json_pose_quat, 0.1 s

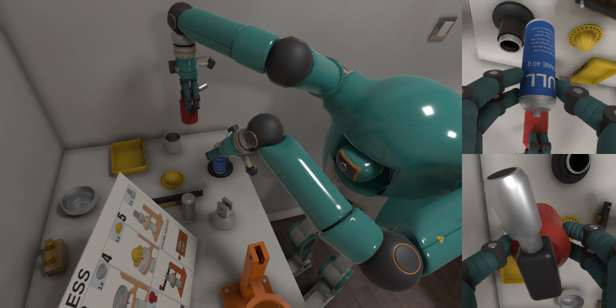R 441 -429 235, 0 1 -100, 21 98 1, 44, tips 0 -30 145, 12 30 146, -12 31 146. L 441 -240 185, -2 -67 -75, 100 -1 -2, 28, tips 0 23 145, 12 -22 146, -12 -23 146. Camera 734 198 666, -44 -59 -68, -83 55 6
{"right": {"position": [0.441, -0.429, 0.235], "rotation": [0.003, -0.107, -0.994, -0.006], "gripper": 0.044, "thumb": [0.000, -0.030, 0.145], "index": [0.012, 0.030, 0.146], "middle": [-0.012, 0.031, 0.146]}, "left": {"position": [0.441, -0.240, 0.185], "rotation": [0.244, 0.660, 0.661, -0.259], "gripper": 0.028, "thumb": [0.000, 0.023, 0.145], "index": [0.012, -0.022, 0.146], "middle": [-0.012, -0.023, 0.146]}}

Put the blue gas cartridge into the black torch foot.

{"right": {"position": [0.440, -0.429, 0.236], "gripper": 0.029, "thumb": [0.000, 0.000, 0.133], "index": [0.012, 0.006, 0.138], "middle": [-0.012, 0.005, 0.138]}, "left": {"position": [0.439, -0.261, 0.176], "rotation": [0.248, 0.667, 0.654, -0.256], "gripper": 0.013, "thumb": [0.000, 0.002, 0.137], "index": [0.012, -0.006, 0.141], "middle": [-0.012, -0.006, 0.140]}}
